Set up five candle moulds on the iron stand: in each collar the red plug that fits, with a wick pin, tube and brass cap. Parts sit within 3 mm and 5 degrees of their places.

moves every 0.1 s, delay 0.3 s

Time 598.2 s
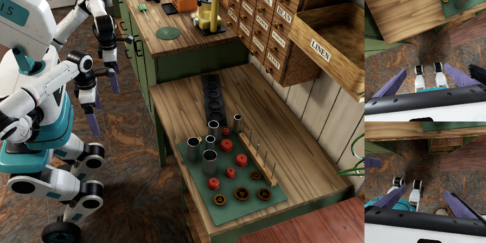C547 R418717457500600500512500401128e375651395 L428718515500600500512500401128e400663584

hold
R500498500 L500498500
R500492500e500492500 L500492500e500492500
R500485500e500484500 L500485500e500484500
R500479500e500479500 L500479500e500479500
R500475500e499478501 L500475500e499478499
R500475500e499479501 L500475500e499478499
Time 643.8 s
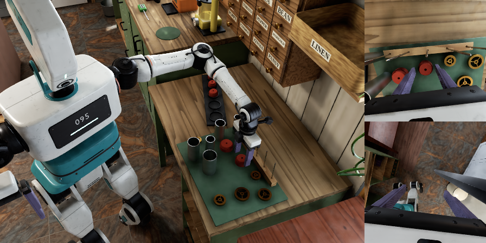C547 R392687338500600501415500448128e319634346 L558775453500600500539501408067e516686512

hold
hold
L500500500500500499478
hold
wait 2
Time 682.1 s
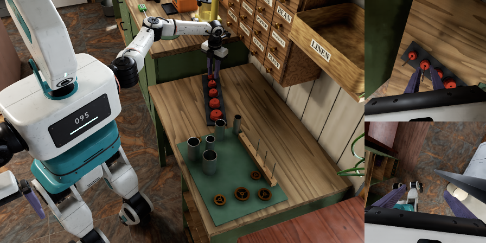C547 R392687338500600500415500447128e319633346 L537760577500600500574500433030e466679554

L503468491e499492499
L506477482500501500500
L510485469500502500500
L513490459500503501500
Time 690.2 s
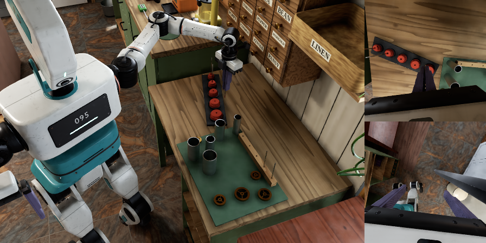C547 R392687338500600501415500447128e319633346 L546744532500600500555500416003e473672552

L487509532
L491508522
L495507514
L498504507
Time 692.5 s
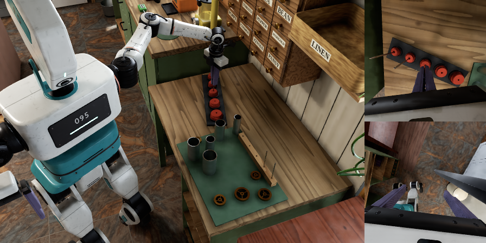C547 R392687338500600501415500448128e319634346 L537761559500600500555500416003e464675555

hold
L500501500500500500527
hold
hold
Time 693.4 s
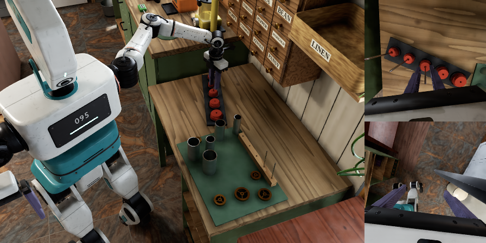C547 R392687338500600500415500447128e319634346 L537764559500600501555501416030e465676555

L500491500
L500480500
L499469500
L500462500e494494501
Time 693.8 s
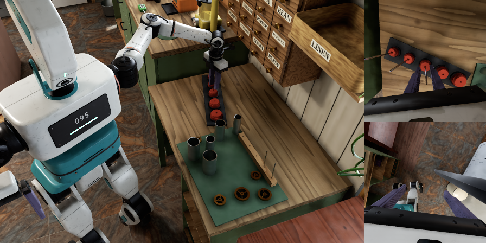C547 R392687338500600500415500448128e319633346 L537764559500600501555500416030e465676555

L500459500
L500461499
L502468492500501501500
L506476482
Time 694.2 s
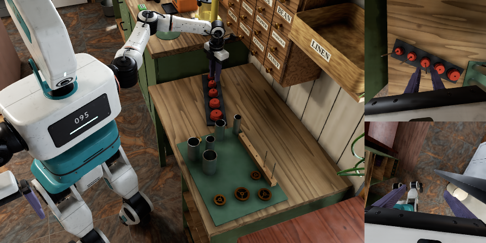C547 R392686338500600500415500447128e319633346 L537749559501600501555500416030e462673555

L512484470499502500500
L515490460499503500500e517501496
L518495454500503500500e523502494
L518499452500503501500e525503493
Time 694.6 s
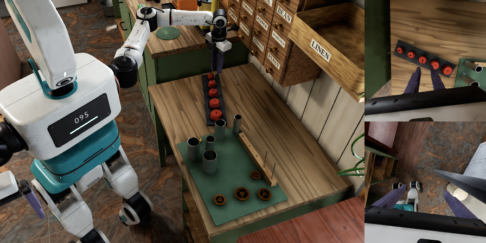C547 R392687338500600500415500447128e319633346 L539737554500600501554500416030e463669555

L518501452500503500500e526504492
L519502452500503500500
L518503452500503500500
L518504451499503500500
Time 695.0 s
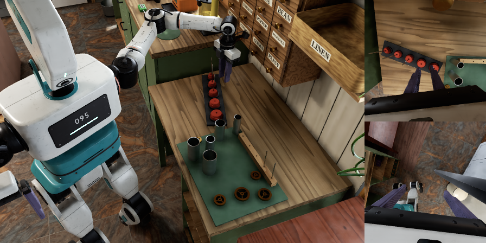C547 R392686338500600500415500448128e319634346 L546735534500600501550501413030e472669552

L518505452499503500500
L518505452499503500500
L518505452500504499500
L518506452500504499500
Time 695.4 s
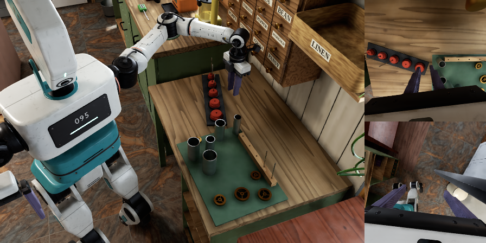C547 R392687338500600500415500447128e319634346 L553736512500600501546501411030e485671546

L519506452500503500500
L518506452499503500500
L518506452499503499500
L518506452500503499500
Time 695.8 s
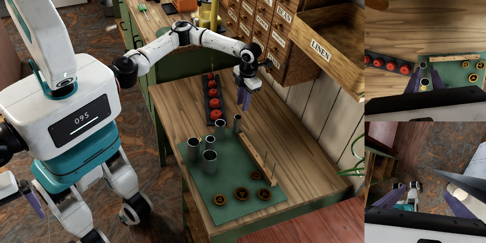C547 R392687338500600500415500447128e319634346 L561739491500600501541501409030e498675536

L518505452500503500500e526509461
L518505452500503499500e523505460
L518505454500503499500
L517506456500503499500
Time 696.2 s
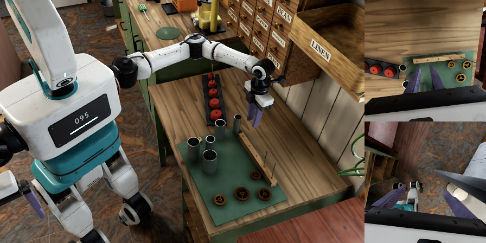C547 R392687338500600500415500447128e319634346 L568741470499600501537501407030e511680521

L515505462500503499500
L512504469
L508503479499501499500
L505502486499501499500
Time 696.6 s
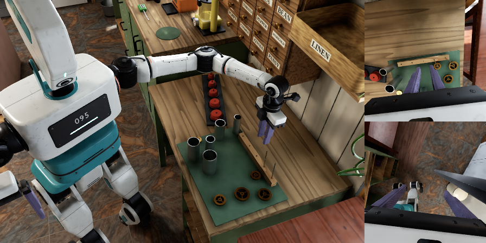C547 R392687338500600500415500447128e319634346 L575743450499600501533501406030e520683502

L503500493
hold
hold
hold
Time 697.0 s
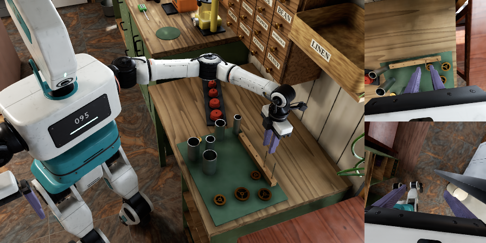C547 R392687338500600500415500447128e319634346 L578745442500600500531500405030e522684492

hold
L500509500
L500520500
L500531500
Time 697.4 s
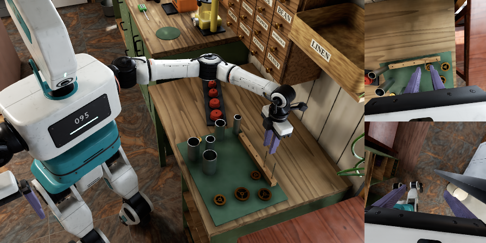C547 R392687338500600500415500448128e319634346 L579744441500600500531500405030e523684491

L501537500
L501536500
L500531500
L500523500500500500500
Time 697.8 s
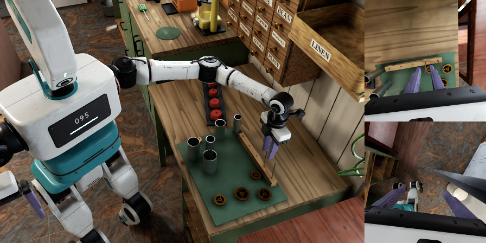C547 R392687338500600501415500447128e319634346 L579754441500600500531500405030e522686491

L500516500
L500508500
hold
hold
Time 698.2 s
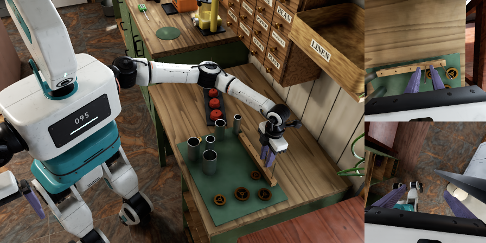C547 R392687338500600500415500447128e319634346 L579767441500600500531500405030e522691490

hold
hold
L500500500500500500470
hold
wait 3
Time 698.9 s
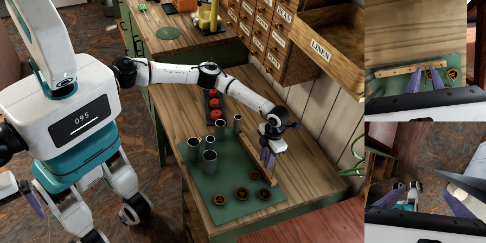C547 R392687338500600501415500448128e319634346 L579768441500600500531500405030e522692490

hold
L500496500
L500488500
L500477500
L500469500
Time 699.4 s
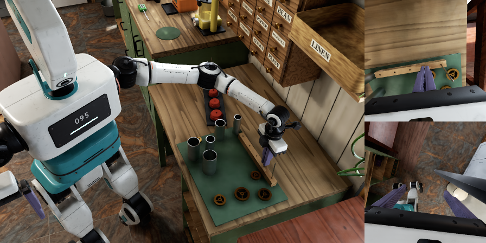C547 R392687338500600501415500448128e319634346 L579768441500600500531500405003e522692490

L500469500
L500475500
L500484500
hold
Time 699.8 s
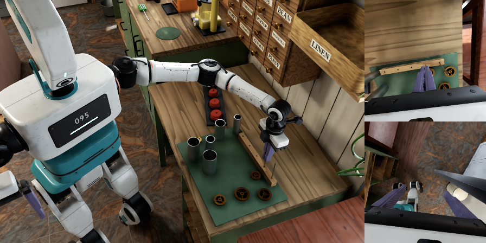C547 R392687338500600500415500448128e319634346 L579759441500600500531500405003e522689491

L500499500
hold
hold
hold
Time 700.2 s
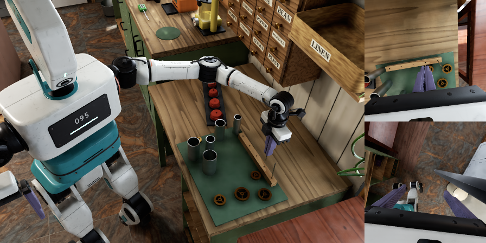C547 R392687338500600500415500448128e319634346 L579751442500600500531500405003e522686491

L498495504
L495490511
L489488524
L484490535
L480491543
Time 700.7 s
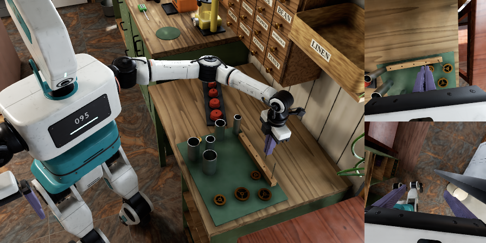C547 R392687338500600501415500448128e319634346 L578750443500600500531500405003e522686492

L479490547
L478490548
L478490548
L478490549
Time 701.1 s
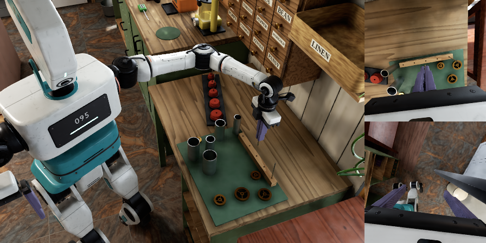C547 R392687338500600501415500447128e319634346 L571746459501600500531500405003e518684508

L478490549
L478490548
L478491548
L478492549e466490527
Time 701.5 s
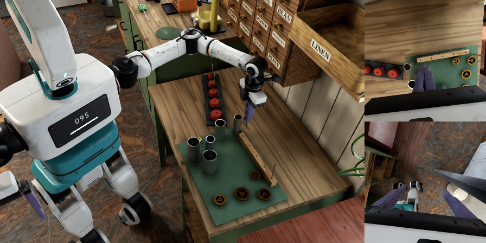C547 R392687338500600501415500448128e319634346 L562741480501600500531500405003e507678527

L478493549
L478495548
L477497549
L477501549e463493516
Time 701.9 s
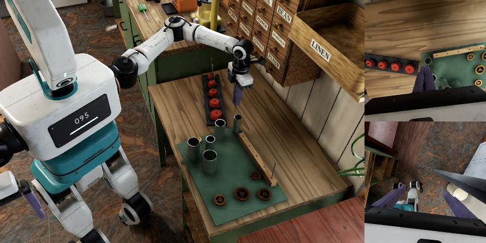C547 R392687338500600501415500448128e319634346 L553737501501600500531500405003e492672542

L478505549e465495513
L480513546e469497510
L482520541e475499507
L487526529e485501504
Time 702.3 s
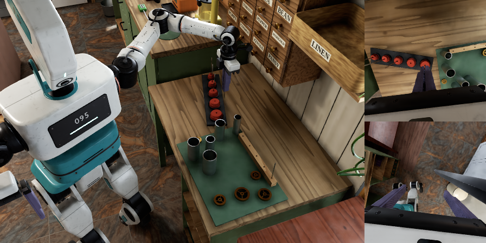C547 R392687338500600501415500448128e319634346 L543737523500600500531500405003e475668550

L492527518e493503502
L497522509e498504501
L499516504e501503500
L499508501e501502500
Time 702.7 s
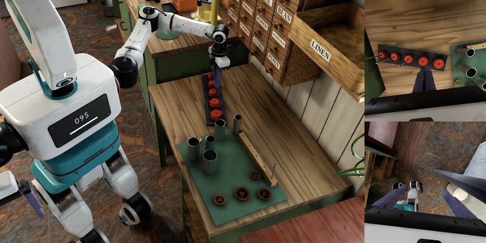C547 R392687338500600501415500447128e319634346 L537746538500600500531500405003e465668554

hold
L500500499
hold
hold
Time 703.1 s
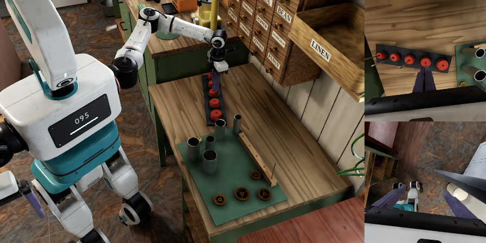C547 R392686338500600501415500448128e319634346 L536752540500600500531500405003e464669554

hold
L501508500
L502515500
L502516500
L501513500
L500512500
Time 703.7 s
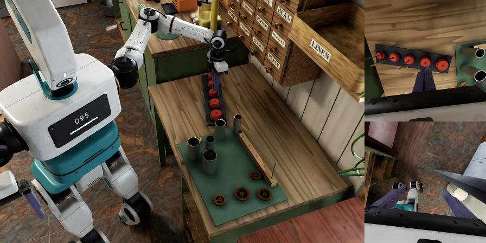C547 R392687338500600501415500447128e319634346 L536753540500600500531500405003e465670554

L500513500
L500513500
L500511500
L500506500
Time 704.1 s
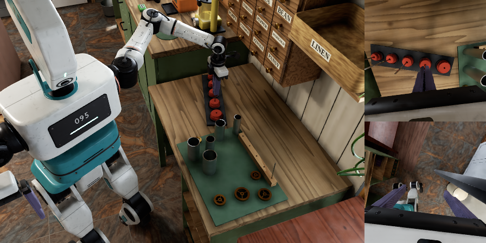C547 R392687338500600501415500447128e319634346 L537760540500600500531500405003e466670554

L500502500
hold
hold
L500501500500500500527
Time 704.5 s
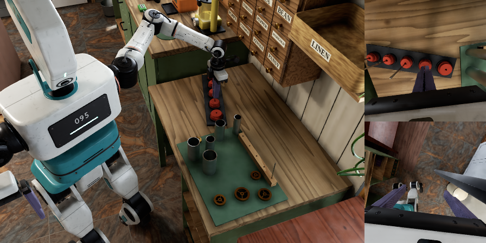C547 R392687338500600501415500448128e319634346 L537764540500600500531500405003e468671553

hold
hold
hold
hold
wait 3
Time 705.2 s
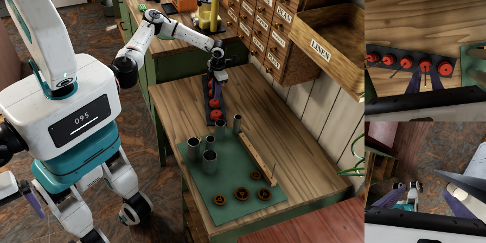C547 R392687338500600501415500447128e319634346 L537764540500600500531500405030e468671553

L500491500
L500480500e493500502
L500467500
L500459500
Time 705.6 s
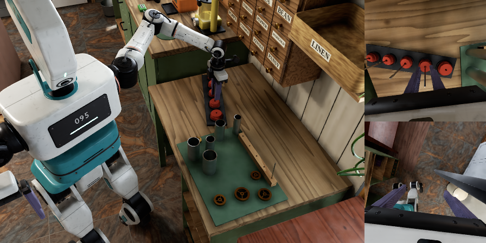C547 R392687338500600500415500448128e319634346 L537764540500600500531500405030e468671553

L499457500
L500459498
L505468489e505497498
L510478478e513502497
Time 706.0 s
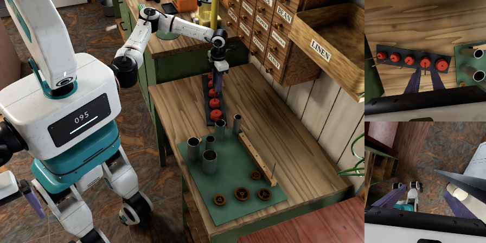C547 R392687338500600500415500447128e319633346 L537749540501600500531500405030e464669554

L515486465
L519492456
L521497451
L522500450
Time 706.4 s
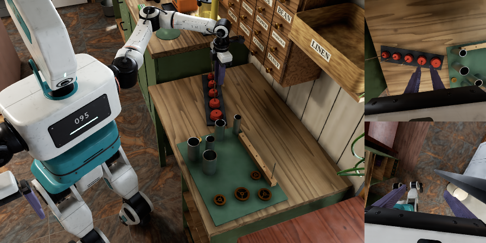C547 R392686338500600501415500448128e319634346 L540736533501600500531500405030e466667554

L522502450
L522503451
L522504451
L522505451
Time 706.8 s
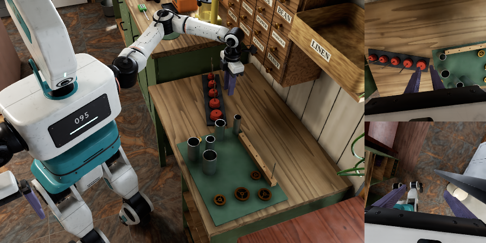C547 R392687338500600500415500448128e319633346 L548735512500600501531501405030e480668548

L522505450
L521506450
L521506451
L522506451
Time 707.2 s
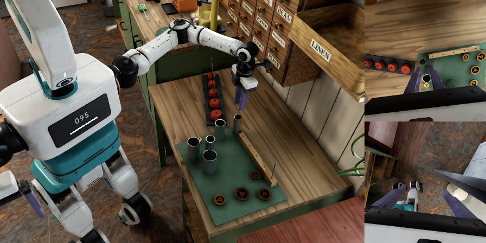C547 R392687338500600500415500447128e319633346 L558737490500600501531501405030e497673538

L522506450e528511458
L522507451e524506457
L522506451e521506454
L522506451
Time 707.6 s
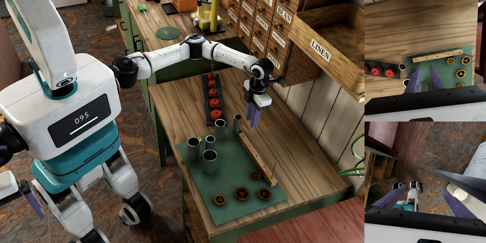C547 R392687338500600500415500447128e319633346 L567739468499600500531501405030e511681521

L521506452
L521506454
L518505460
L515504467
